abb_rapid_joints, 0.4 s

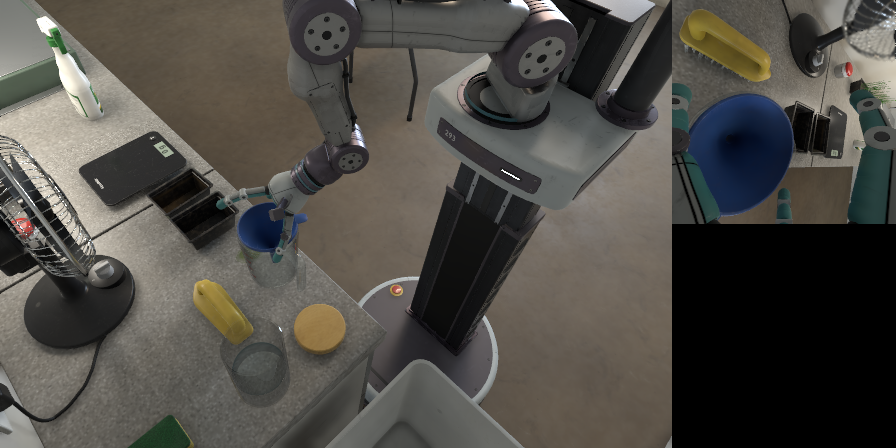R joints 33 73 126 -67 60, 415 -227 180, 63 -40 -67, -18 -91 38, 119, tips 0 -86 113, 61 35 122, -77 44 111. Torso joints 919. Camera 674 256 858, -43 -44 -79, -73 68 2
MoveAbsJ [32.7,72.9,125.5,-66.8,59.8], vmax, fine, tool0;
g_MoveTo 119.3;
Set_thumb [0.0,-85.8,113.1];
Set_index [60.6,35.0,121.6];
Set_middle [-76.7,44.3,110.6];
Set_torso [918.7];

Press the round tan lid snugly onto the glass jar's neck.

MoveAbsJ [32.5,69.7,128.0,-66.0,59.7], vmax, fine, tool0;
Set_thumb [0.0,-77.5,118.3];
Set_index [66.8,39.1,118.0];
Set_middle [-66.9,38.7,118.3];
